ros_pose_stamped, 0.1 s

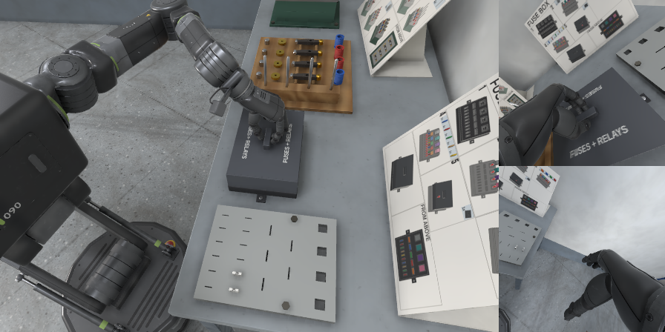R 396 -183 322, 0 0 -100, 100 0 0, 96, tips 15 -12 123, 21 106 124, 4 106 125, -13 107 122, -28 104 102. L 451 384 73, 1 0 -100, -95 -30 -1, 15, tips 15 -31 124, 24 -60 126, 7 -61 125, -10 -43 56, -22 -42 51. Base. Camera 663 -86 655, -30 51 -81, 90 43 -6
right_pose: {position: {x: 0.3957, y: -0.1834, z: 0.3220}, orientation: {x: -0.707, y: -0.707, z: 0.001, w: 0.001}}
right_gripper: {position: 0.0960}
right_thumb: {thumb_x: 0.0149, thumb_y: -0.0120, thumb_z: 0.1231}
right_index: {index_x: 0.0211, index_y: 0.1056, index_z: 0.1242}
right_middle: {middle_x: 0.0039, middle_y: 0.1063, middle_z: 0.1253}
right_ring: {ring_x: -0.0126, ring_y: 0.1067, ring_z: 0.1216}
right_little: {little_x: -0.0281, little_y: 0.1043, little_z: 0.1022}
left_pose: {position: {x: 0.4507, y: 0.3844, z: 0.0733}, orientation: {x: -0.806, y: 0.592, z: -0.003, w: 0.003}}
left_gripper: {position: 0.0148}
left_thumb: {thumb_x: 0.0149, thumb_y: -0.0305, thumb_z: 0.1241}
left_index: {index_x: 0.0242, index_y: -0.0602, index_z: 0.1257}
left_middle: {middle_x: 0.0071, middle_y: -0.0605, middle_z: 0.1255}
left_ring: {ring_x: -0.0101, ring_y: -0.0430, ring_z: 0.0556}
left_little: {little_x: -0.0219, little_y: -0.0423, little_z: 0.0510}
base: {forward: 0.0000, left: 0.0000, turn_left: 0.000}

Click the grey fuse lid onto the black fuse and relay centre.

right_pose: {position: {x: 0.3957, y: -0.1835, z: 0.3220}, orientation: {x: -0.707, y: -0.707, z: 0.000, w: 0.001}}
left_pose: {position: {x: 0.4501, y: 0.3844, z: 0.0950}, orientation: {x: -0.805, y: 0.593, z: -0.003, w: 0.003}}
left_gripper: {position: 0.0220}
left_thumb: {thumb_x: 0.0149, thumb_y: -0.0255, thumb_z: 0.1241}
left_index: {index_x: 0.0242, index_y: -0.0662, index_z: 0.1257}
left_middle: {middle_x: 0.0071, middle_y: -0.0665, middle_z: 0.1255}
left_ring: {ring_x: -0.0101, ring_y: -0.0421, ring_z: 0.0566}
left_little: {little_x: -0.0213, little_y: -0.0415, little_z: 0.0517}
base: {forward: 0.0001, left: 0.0000, turn_left: 0.000}
